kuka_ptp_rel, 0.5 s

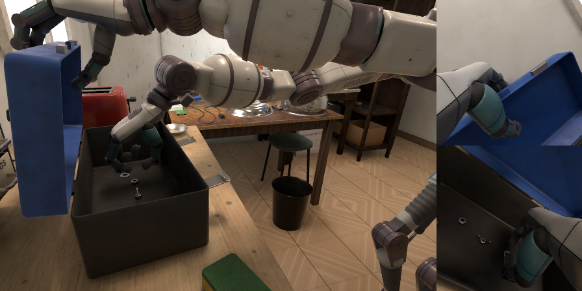R joints 104 5 -43 35 35 -65 14, 1079 -67 44, -1 0 -100, 99 12 -1, 10, tips 24 37 133, 26 80 135, 8 54 93. L joints 121 3 -73 28 48 -29 29, 1189 -2 302, 60 -12 -79, -78 14 -61, 64, tips 22 -16 153, 30 -100 155, 6 -100 155. Torso joints 410. Camera 1040 543 361, -25 -89 -39, -96 26 1

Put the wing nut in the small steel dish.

R: PTP_REL {A1 -0.11, A2 -3.21, A3 -0.40, A4 -3.15, A5 -1.53, A6 2.15, A7 1.40}
R: GRIP(10.0)
L: PTP_REL {A1 0.02, A2 -0.15, A3 0.09, A4 -0.37, A5 0.17, A6 0.12, A7 -0.30}
L: GRIP(64.4)
